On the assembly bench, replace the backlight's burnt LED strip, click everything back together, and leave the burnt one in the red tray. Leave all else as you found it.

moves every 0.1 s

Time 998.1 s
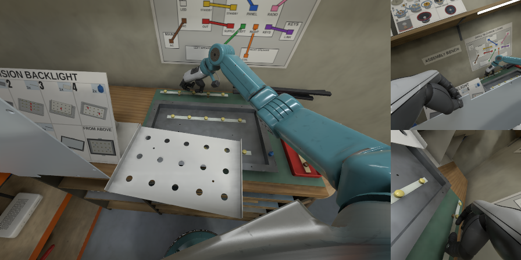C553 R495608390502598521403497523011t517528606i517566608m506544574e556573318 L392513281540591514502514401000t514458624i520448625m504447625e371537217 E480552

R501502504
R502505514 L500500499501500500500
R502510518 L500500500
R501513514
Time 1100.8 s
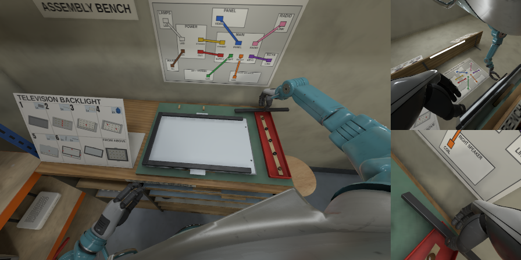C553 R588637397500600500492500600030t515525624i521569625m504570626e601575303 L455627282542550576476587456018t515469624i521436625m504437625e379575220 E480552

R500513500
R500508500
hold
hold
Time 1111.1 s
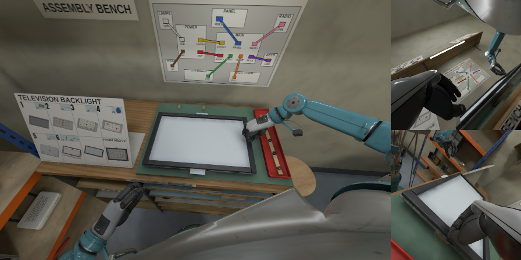C552 R559635343500600501400500504000t515539624i519548624m504544622e618567288 L455627283542550576476587456018t515469624i521436625m504437625e379575221 E480552

Rt503526489i500486493m500499500
Rt502527488i499485493m501499500
Rt502525489i498487493m501501500
R500512499t503528487i499485492m500499499
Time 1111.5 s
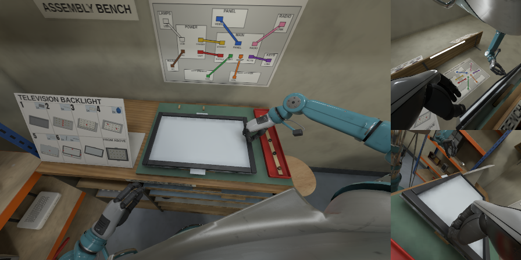C552 R559635343501600501400500504000t516540624i520547624m505543622e618567288 L455627283542550576476587456018t515469624i521436625m504437625e379575221 E480552

R500501499t501514494i500499499m499509502
R500488498499500501500t499486501i501522503m499525505
R505473494500503501500t500466501i502540502m498540504
R511463488500507501500t500465502i501531500m500535501
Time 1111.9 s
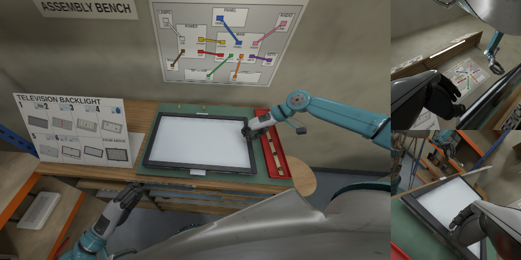C553 R560630341500600500400500505021t515530625i522567627m503566627e621562286 L455626282542550576476587456018t515469624i521436625m504437625e379575220 E480552

R514466482500509501500t500474500i499521498m501521499
R514474481500510501500i499509498m501510499e504407503
R516478480499512500500e496416499
R523473477500515500500e496433482
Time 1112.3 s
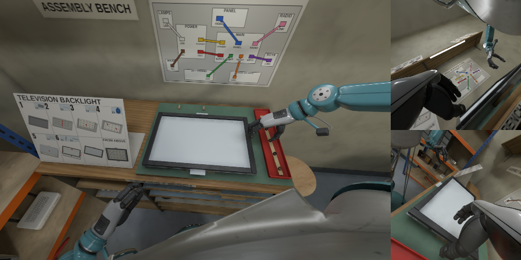C553 R566618334500600500402500520069t515505625i522589625m504589625e624527286 L455627282542550576476587456018t515469624i521436625m504437625e379575220 E480552

R526471473500516500500e500449466
R522474477499514500500e503468463
R515483482499510500500e503483470
R508492491499505500500
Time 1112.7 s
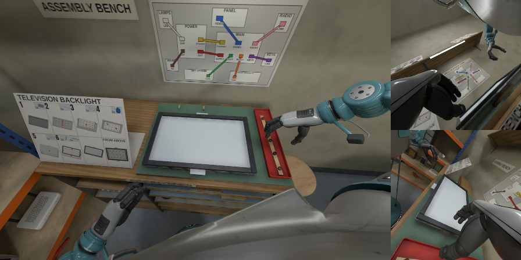C553 R575607325500600501408500539070t515504625i522589625m504589625e625511272 L455626282542550576476587456018t515469624i521436625m504437625e379575220 E480552

R503498497
hold
hold
hold
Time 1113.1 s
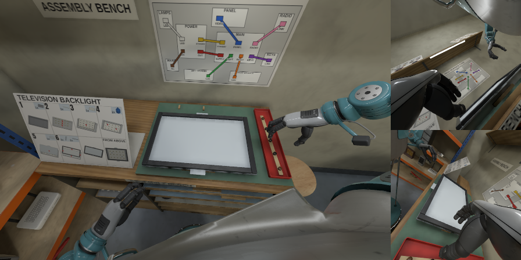C553 R576606324500600500408500540070t515504625i522589625m504589625e625511271 L455626282542550576476587456018t515469624i521436625m504437625e379575220 E480552

hold
hold
hold
hold
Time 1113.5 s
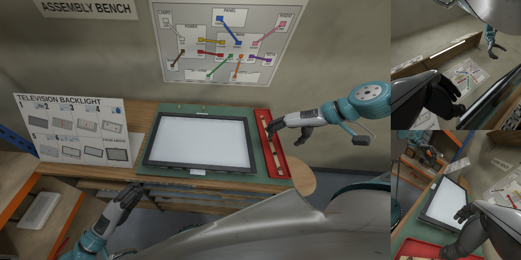C553 R576606324500600500408500540070t515504625i522589625m504589625e625511271 L455626282542550576476587456018t515469624i521436625m504437625e379575220 E480552

hold
hold
hold
hold
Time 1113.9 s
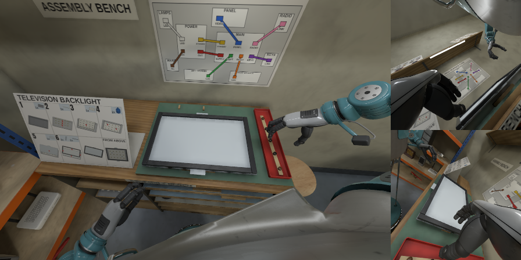C553 R576606324500600500408500540070t515504625i522589625m504589625e625511271 L455626282542550576476587456018t515469624i521436625m504437625e379575220 E480552

done
